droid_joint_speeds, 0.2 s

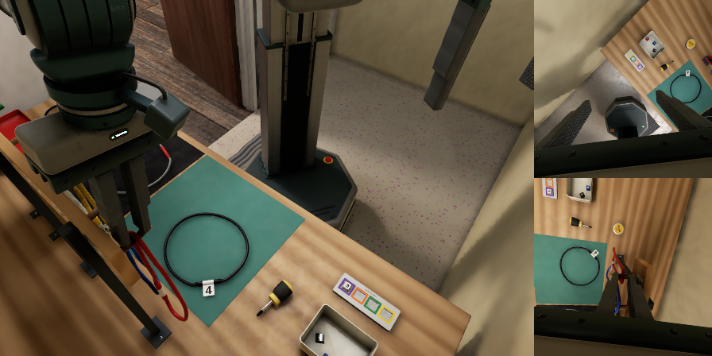R joints 93 53 -78 76 78 -102 -13, 697 -505 369, 9 -15 -99, 55 -82 17, 18. L joints 113 -1 -98 52 -67 97 -127, 695 -54 480, 0 0 -100, 0 -100 0, 128. Torso joints 795. Camera 960 -403 724, -62 17 -76, 28 96 -1

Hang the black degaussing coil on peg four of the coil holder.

[0.00, 0.00, 0.00, 0.00, 0.00, 0.00, 0.00, 0.86, 0.00, 0.00, 0.00, 0.00, 0.00, 0.00, 0.00, 0.00, 0.000]
